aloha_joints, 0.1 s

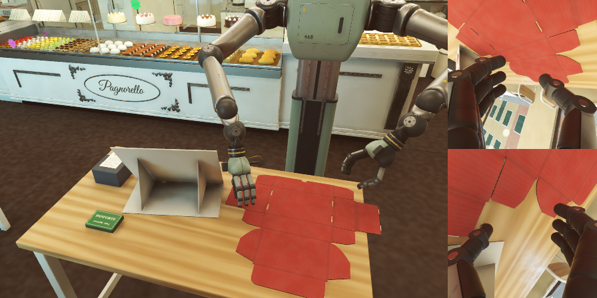R joints 67 35 -90 69 -41 -14 81, 710 -198 884, 43 21 -88, 72 50 47, 83, tips 0 -51 145, 23 50 147, 0 50 147, -23 50 147. L joints 82 50 -106 92 -32 10 4, 618 160 974, 27 -57 -77, 66 69 -28, 45, tips 0 32 145, 23 -31 146, 0 -31 146, -23 -31 146. Torso joints 856. Base. Camera 1522 0 1642, -80 -25 -55, -28 96 -3
[1.426, 0.880, -1.847, 1.601, -0.556, 0.178, 0.067, 0.36, 0.000, 0.032, 0.145, 0.023, -0.031, 0.146, 0.000, -0.031, 0.146, -0.023, -0.031, 0.146, 1.170, 0.613, -1.563, 1.202, -0.722, -0.243, 1.414, 0.66, 0.000, -0.051, 0.145, 0.023, 0.050, 0.147, 0.000, 0.050, 0.147, -0.023, 0.050, 0.147, 0.856, 0.000, 0.000, 0.000]

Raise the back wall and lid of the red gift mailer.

[1.360, 0.846, -1.795, 1.522, -0.552, 0.157, 0.263, 0.37, 0.000, 0.033, 0.145, 0.023, -0.031, 0.147, 0.000, -0.031, 0.147, -0.023, -0.031, 0.147, 1.127, 0.551, -1.500, 1.108, -0.704, -0.307, 1.563, 0.67, 0.000, -0.052, 0.145, 0.023, 0.050, 0.147, 0.000, 0.050, 0.147, -0.023, 0.050, 0.147, 0.856, 0.000, 0.000, 0.000]
